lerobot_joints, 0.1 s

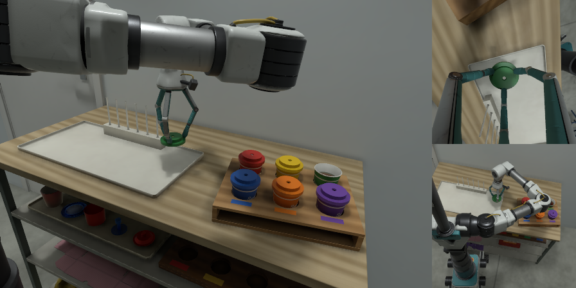R joints 79 66 -78 110 -95 92 100, 447 -275 123, 0 0 -100, -55 84 0, 53, tips 0 -33 200, 28 16 199, -29 17 200. Torso joints 374. Base. Camera -289 -568 478, 88 19 -43, 23 -97 5
{"j1.pos": 78.9, "j2.pos": 65.9, "j3.pos": -78.4, "j4.pos": 110.2, "j5.pos": -95.1, "j6.pos": 91.8, "j7.pos": 100.4, "grip.pos": 30, "thumb_x.pos": 0.0, "thumb_y.pos": -32.6, "thumb_z.pos": 199.6, "index_x.pos": 28.0, "index_y.pos": 16.0, "index_z.pos": 199.4, "middle_x.pos": -29.3, "middle_y.pos": 17.0, "middle_z.pos": 199.5, "t1.pos": 374.2, "forward.pos": 0.0, "left.pos": 0.0, "turn_left.pos": 0.0}

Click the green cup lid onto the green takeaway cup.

{"j1.pos": 78.4, "j2.pos": 74.4, "j3.pos": -76.9, "j4.pos": 107.3, "j5.pos": -93.7, "j6.pos": 91.7, "j7.pos": 89.2, "grip.pos": 22, "thumb_x.pos": 0.0, "thumb_y.pos": -29.9, "thumb_z.pos": 199.0, "index_x.pos": 25.7, "index_y.pos": 14.8, "index_z.pos": 199.0, "middle_x.pos": -26.8, "middle_y.pos": 15.1, "middle_z.pos": 199.1, "t1.pos": 374.2, "forward.pos": 0.1, "left.pos": -0.1, "turn_left.pos": 0.0}
